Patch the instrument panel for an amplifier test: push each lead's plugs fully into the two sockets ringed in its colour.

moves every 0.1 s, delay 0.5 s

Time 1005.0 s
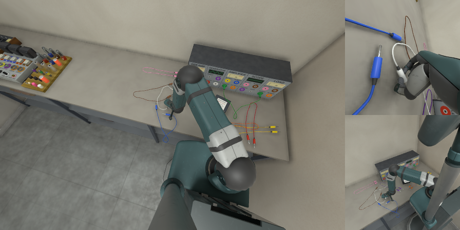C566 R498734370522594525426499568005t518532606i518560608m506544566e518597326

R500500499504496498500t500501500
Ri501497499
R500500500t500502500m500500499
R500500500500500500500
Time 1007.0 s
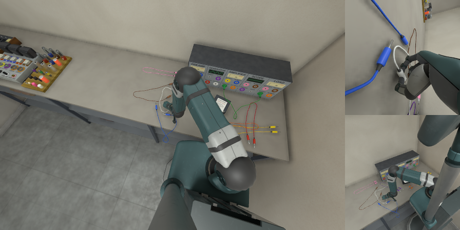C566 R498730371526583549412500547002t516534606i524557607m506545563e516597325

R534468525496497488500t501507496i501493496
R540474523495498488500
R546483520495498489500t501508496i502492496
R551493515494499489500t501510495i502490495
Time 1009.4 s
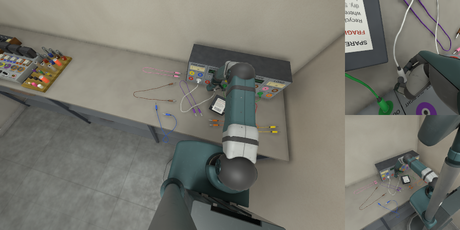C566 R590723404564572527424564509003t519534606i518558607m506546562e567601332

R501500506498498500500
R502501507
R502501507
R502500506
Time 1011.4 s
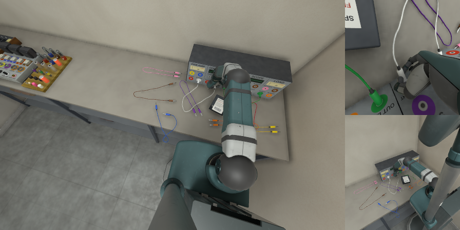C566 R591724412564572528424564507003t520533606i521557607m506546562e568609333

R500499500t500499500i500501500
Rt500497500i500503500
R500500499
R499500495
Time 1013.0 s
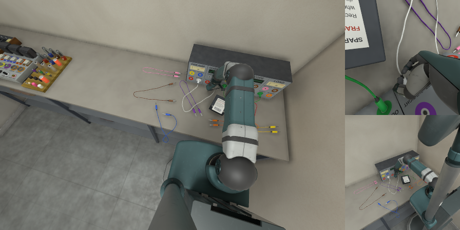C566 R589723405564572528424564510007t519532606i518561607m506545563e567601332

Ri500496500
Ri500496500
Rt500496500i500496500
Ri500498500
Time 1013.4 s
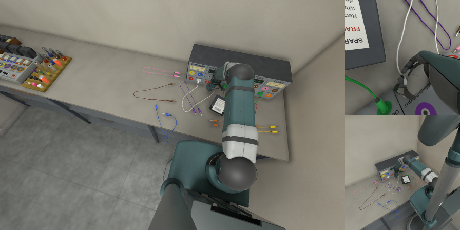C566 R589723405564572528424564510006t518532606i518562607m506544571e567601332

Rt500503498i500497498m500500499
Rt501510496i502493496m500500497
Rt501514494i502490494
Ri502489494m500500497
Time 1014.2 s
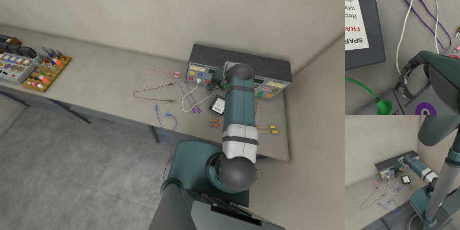C566 R589723405564572528424564510000t518535606i519554607m506543573e567601332

R504499513
R504499514m500500497
R505498517
R504499514
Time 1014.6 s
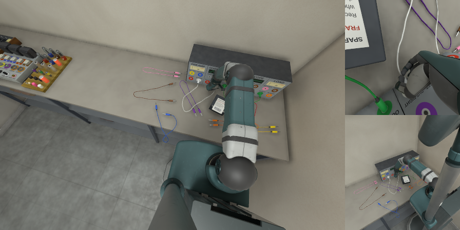C566 R590723406564572527424564510000t519537605i519553607m506544569e567603333

R503498512i502489494m500501498
R503498511501501500500
hold
R503499510
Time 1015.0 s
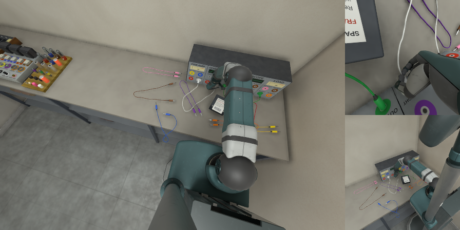C566 R590724409564572527424564510000t520538605i519554607m506544565e567606333

Rt498511495
R502499507t498506497i500494496m500500502
R500499504t497497501i499504499m500499507
R500499502t497491503i498511501m500498508
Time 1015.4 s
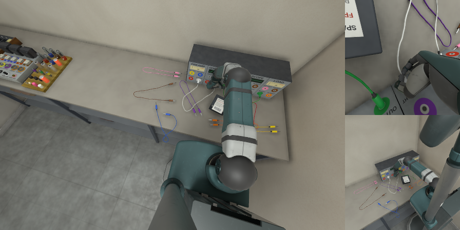C566 R591723410564572527424564510000t521538604i520553607m507544563e567607334

R499499501t497489503i498513501m500499506
R499499499500500500500t496489504i498512502
R499498498500499500500t496492501i499505501m500501504
R494494495t499499499i500501500
R490489493500499500500i500498500
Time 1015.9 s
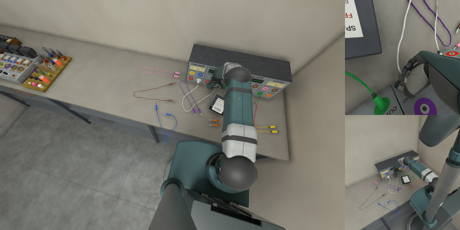C566 R590723410564572527424564510000t520537604i519554606m507544565e567606333

R492491495500499500500t501503499
Ri500499500
hold
hold
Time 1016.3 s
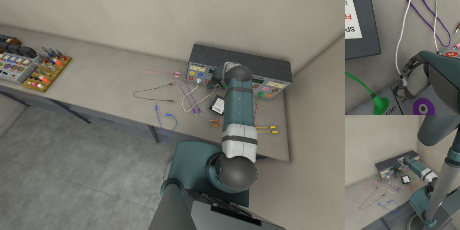C566 R590723409564572528424564510015t517526608i517568608m507543572e567604332

hold
R497493497500499500500t500498500i500502500
R495485493
R494478491
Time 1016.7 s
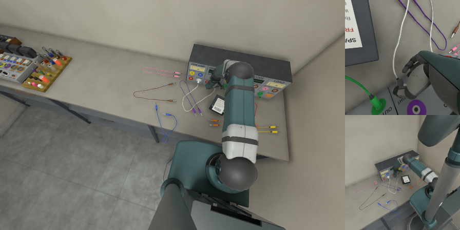C566 R587720407563572529424564509012t517528606i517566608m507544574e566599332

R495473489500501500500
R496466487501506502500
R498461485502511503500
R501463480503515504500
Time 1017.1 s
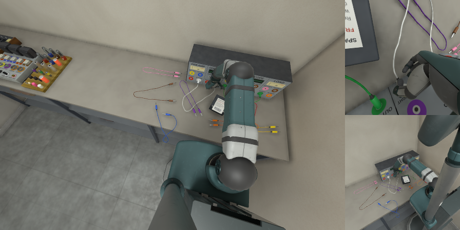C566 R586718406563572529424564509013t517527606i517567608m507544574e565596331

R505469475504518505500
R511479472504519505500
R515488470504519505500
R517496470503519505500
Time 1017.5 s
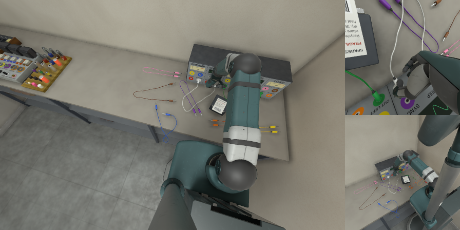C566 R584706401564572527423562514015t517526606i517568608m507544574e564581327

R518501470503519505500
R518504471504519504500
R519505471504519504500
R519505472504519504500
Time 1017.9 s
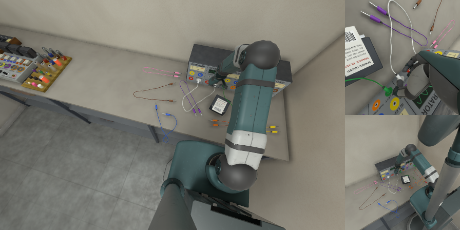C566 R586695392564575517425557534015t517526606i517568608m507544574e565570321

R519506472503518504500
R519506472504518504500
R518505473504519504500
R518505473504519504500
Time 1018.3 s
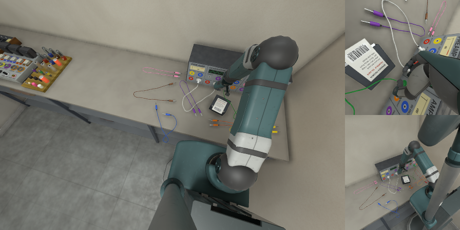C566 R593695379562579503434549557015t517526606i517568608m507544574e569564317

R518505473504518504500
R518505473504518504500
R519505473505519504500
R518505474505519504500
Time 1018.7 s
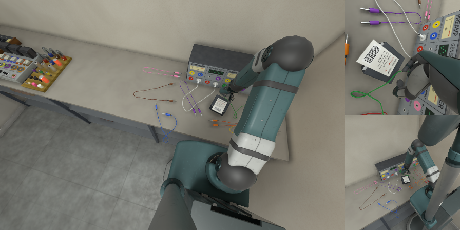C566 R601697365555583491452541578015t517526606i517568608m507544574e576562312

R518506474505518504500
R518506473505518504500
R518505473505518504500
R518504474505518504500
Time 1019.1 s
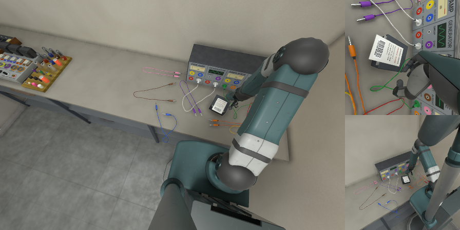C566 R608700354546587482472533590015t517526606i517568608m507544574e582561309

R517505474505518503500
R517505474505519503500
R517505473505519503500
R518504474506519503500
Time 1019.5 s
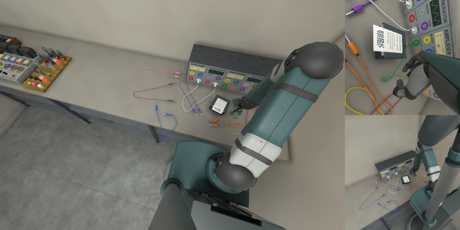C566 R615702342535591478497525597015t517526606i517568608m507544574e589561305

R517505474506518503500
R517505474506518503500
R517505473506518502500
R516505473506518502500
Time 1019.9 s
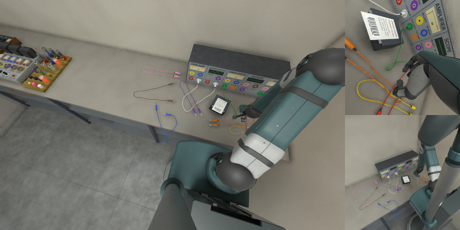C566 R620704333525594477519519596015t517526606i517568608m507544574e594562303

R516505474506518502500
R516507474506518502500
R516509474506518502500
R515512474506518502500
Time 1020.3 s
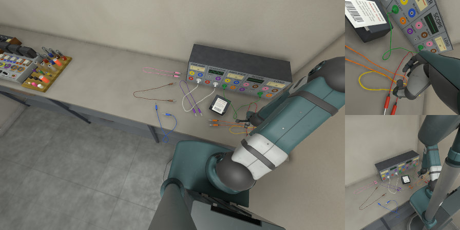C566 R627706321513597480547511588015t517526606i517568608m507544574e603564296

R514515476507518502500
R512523480508518502500
R509530485508516501500
R505534492505510501500
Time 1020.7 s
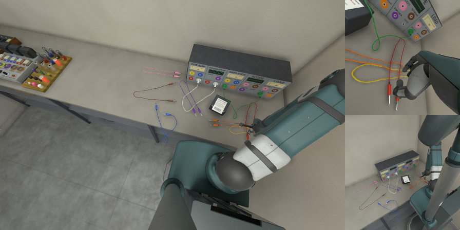C566 R633709312507599486566506575015t517526606i517568608m507544574e609566292

R501532497
R500520499
R500507499
hold
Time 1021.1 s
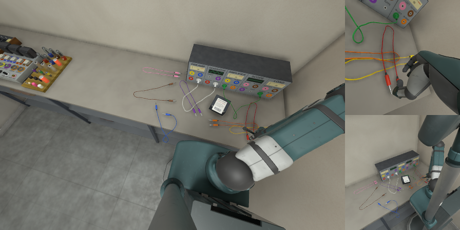C566 R638716304501600495583502555015t517526606i517568608m507544574e617574288

hold
R499505506498495498500
R498511511497492498500
R498513510498494498500
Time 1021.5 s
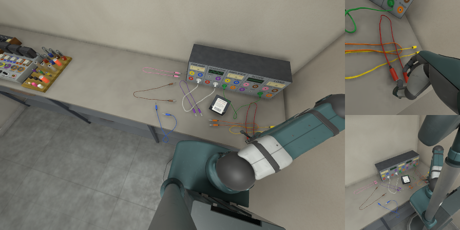C566 R639728302499600500588501548015t517526606i517568608m507544574e623587288

R499512505499497499500
R500509501
R500507500
R500504500
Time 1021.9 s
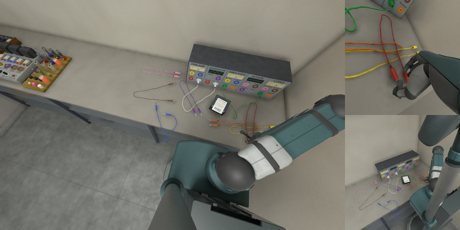C566 R639729302500600499586500550015t517526606i517568608m507544574e623588289

hold
hold
Rt500505500i500495500
hold
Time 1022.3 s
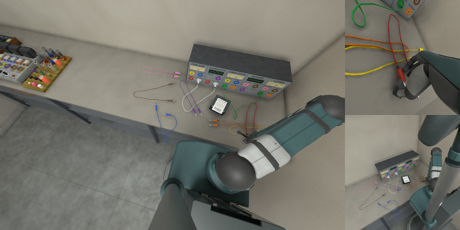C566 R639734305502600497583500555015t517526606i517568608m507544574e623593292

hold
Ri500496500
Rt500498499i500498499
Rt501503497i501494497m500500498
Rt501508496i502491495m500500497
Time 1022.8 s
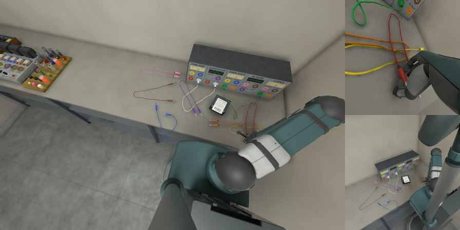C566 R639735305502600497583500555012t517528606i517566608m507544574e623594292

Rt501510496i502490495m500500497
Rt501509497i502491497m500500497
Rt501510496i501491497m500500497
R498500499498497499500m500500497
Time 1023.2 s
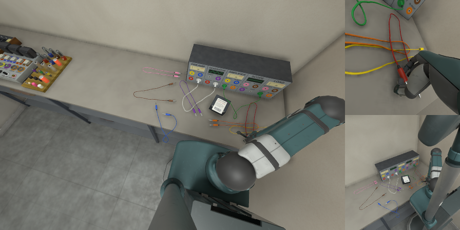C566 R639735305502600497583500555008t517530606i518563608m507544574e623594292

R496499496495491496500t501508497i501492497m500500497
R494499494492486494500t501505498i501494498m500500497
R493499494491485492500t501503499i501496499m500500497
R494500495492485492500t501502499i501497499m500500497
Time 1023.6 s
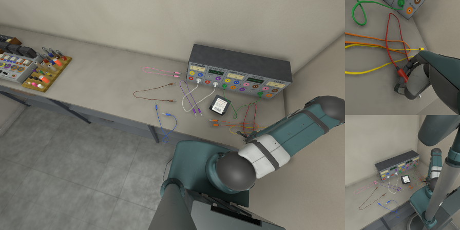C566 R639735305502600497583500555003t518533605i519558605m507544571e623594292

R495500496492485491500t500501499i500498499
R496500496492485491500t500500499i500498499m500501499
R496500497492485490500t500499500m500500501
R497500498493486489500i500498499m500500503
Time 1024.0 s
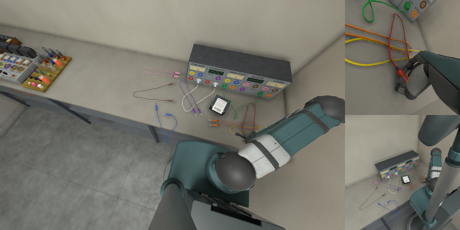C566 R637735303508599491577500564003t517534606i518559607m507544567e623594292

R497500498494486489500m500499504
R498500498494487488500i500499500m500500504
R499500499494487487500t499500500m500500503
R499500500495490490500m500500503
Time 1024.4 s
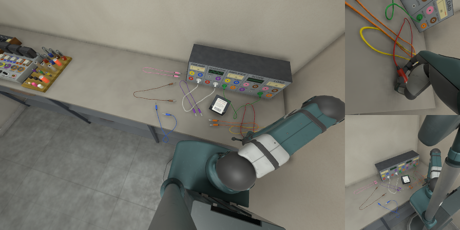C566 R636734301523596483560500580004t518534606i518560608m507544564e623596293

R499500500498495495500
R500500500
R500500500
Rm500500501
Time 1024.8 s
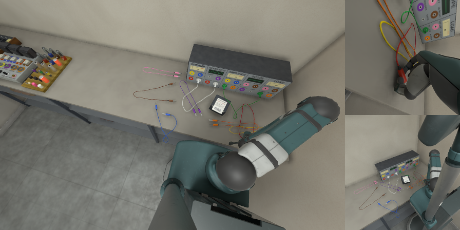C566 R636734300542588480543500590005t518532606i518560608m507543568e623600295

Rt500502499i501497498
R500501500t500505498i501494497m500500499
Rt501508496i502492495m500500497
Rt501508496i502492496
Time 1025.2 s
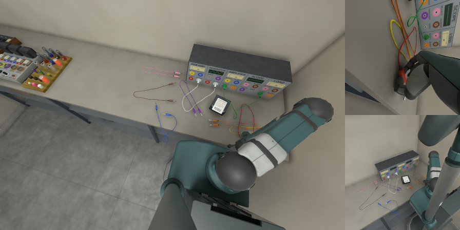C566 R636734300552583481535500594005t518532606i518560608m507543571e623603296

Rt501509496i501492496m500500497
Rt501510496i501491497m500500497
Ri501491496m500500497
Rt501510495i502490496m500500497
R501497500t501511495i502490495m500500497
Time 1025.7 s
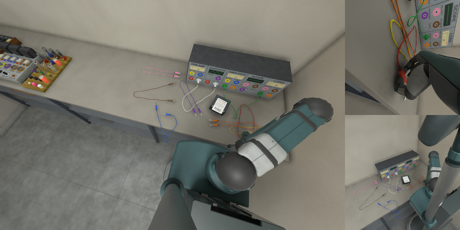C566 R636734300552583481535500594003t517533606i519558607m507543570e623603296

R501491501m500501498
R501485502t502512494i502489494m500501498
R501480503500499500500m500501499
R500477509498496500500
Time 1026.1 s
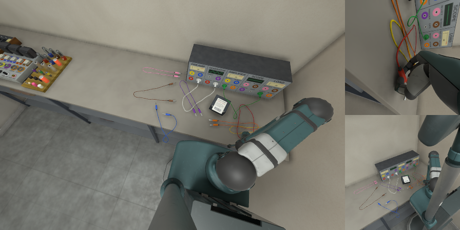C566 R636734300552583481535500594003t517533606i518558607m507543566e623603296

R499476518496492500500t502513493
R497476527494489500500i500488493
R494476536493486501500
R492476542492484500500
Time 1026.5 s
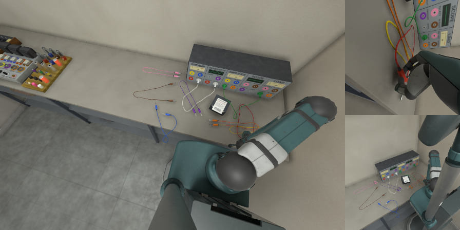C566 R636729300552583481535500594003t517534606i520558607m507544563e622597295

R492477545492483500500t503514492i501487492
R491479547492483500500
R489480547492483500500t503516491i502486491
R485482546492482499500
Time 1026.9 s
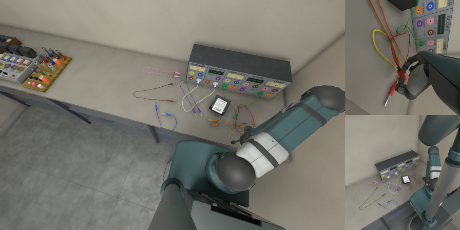C566 R636721307554582482525505597002t517534606i521558607m507545563e617587298

R481484546492482499500
R477487544493483499500
R474490543493483499500
R472492541493483499500
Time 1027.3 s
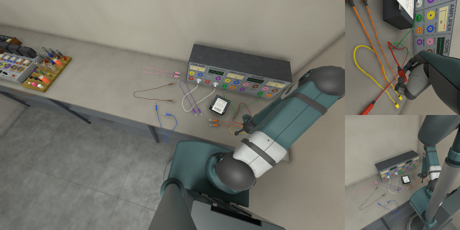C566 R632710328558580487498518598003t518534606i518558607m507545563e601571304

R469495539493482498500
R467496538494482498500
R466497538494482498500
R465497538493483498500
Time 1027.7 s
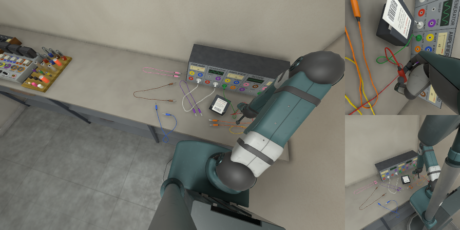C566 R626704344562578493476528593003t518534606i518558607m507545563e593567307

R464497537493483498500
R461498535494483498500
R458499531494482498500
R456501525494482498500
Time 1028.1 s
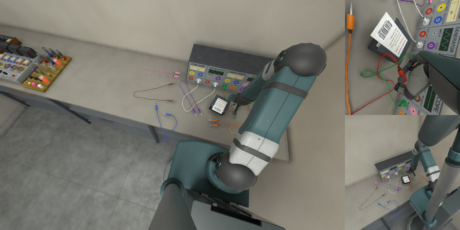C566 R613701363565576503452539579003t518534606i518558607m507545563e580566314

R454504519494482497500
R453508516495482497500
R453512517495482497500
R462520522494484497500
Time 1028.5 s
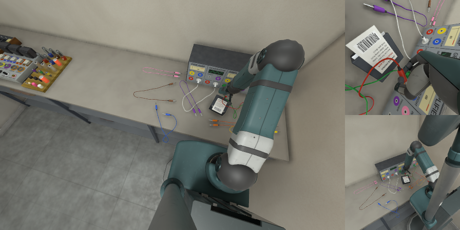C566 R600700377566575511437546562002t518534606i518558607m507545563e573567318

R477529531494487497500
R492534536494490497500
R501534536495492498500
R505529531496494498500
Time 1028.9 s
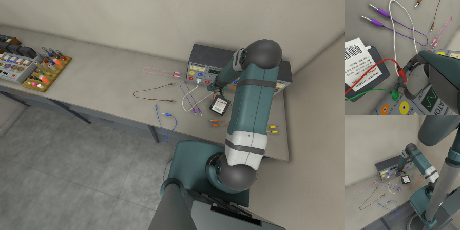C566 R581702386564573522425554540002t518534606i518558607m507545563e563570322

R506523525
R505514517
R502506508
hold
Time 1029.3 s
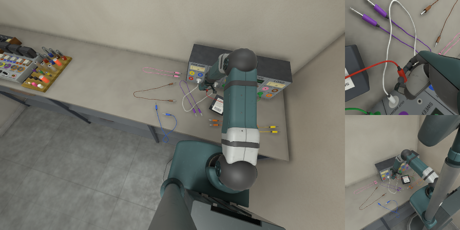C566 R571713398562573528422559519002t518534606i518558607m507545563e558585329

hold
R500500500
hold
R501500501499499500500
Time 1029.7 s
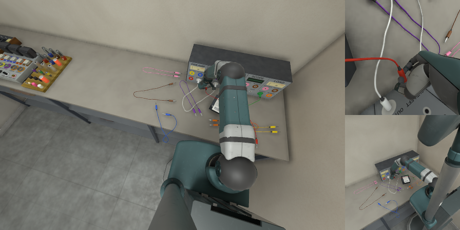C566 R573723409562573528422561512002t518534606i518558607m507545563e559602333

R501500504497497499500
R502500506496497499500
R502500506
R502500506
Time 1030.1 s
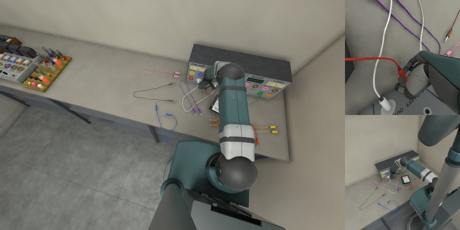C566 R573723409562573529422561512002t518534606i518558607m507545563e558602333

R501500505500500500500
R501499504
hold
hold
